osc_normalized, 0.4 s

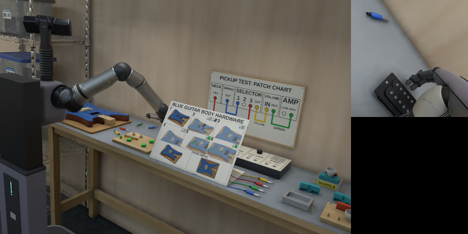R 498 -439 27, 0 0 -100, 100 7 0, 60, tips 12 3 105, 20 76 106, 5 76 105, -8 34 55. Base. Camera -936 -1417 655, 80 52 -28, 56 -82 8

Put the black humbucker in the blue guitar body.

[0.000, -0.002, -0.018, 0.000, 0.000, 0.000, -0.29, 0.006, 0.024, 0.000, 0.000, -0.027, 0.000, 0.000, -0.034, 0.000, 0.000, 0.000, 0.000, 0.000, 0.000, 0.000]
